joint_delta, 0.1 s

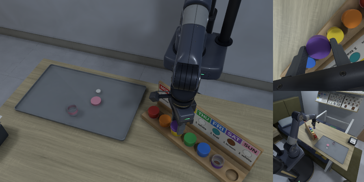R joints -7 43 67 0 70 -115, 592 63 141, 1 0 -100, -85 -53 -1, 45. Torso joints 505. Base. Camera 1119 117 871, -63 -24 -74, -34 94 -1

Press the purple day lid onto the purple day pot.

R446529453502516554492 B500500500
